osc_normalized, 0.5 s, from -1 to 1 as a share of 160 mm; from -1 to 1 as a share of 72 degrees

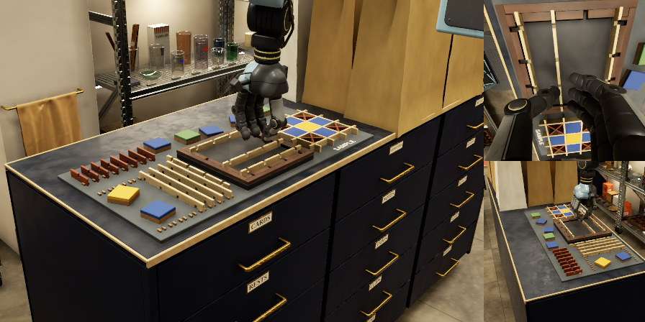R 629 27 81, 7 -3 -100, 98 -17 7, 14, tips 0 -20 176, 30 18 178, 0 17 178, -30 17 178. Base. Camera -117 997 574, 58 -70 -42, -76 -65 2

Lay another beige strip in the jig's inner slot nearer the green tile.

[0.187, 0.260, 0.029, -0.021, 0.062, -0.251, 0.82, 0.000, 0.000, 0.000, 0.000, 0.000, 0.000, 0.000, 0.000, 0.000, 0.000, 0.000, 0.000, 0.000, 0.000, 0.000]
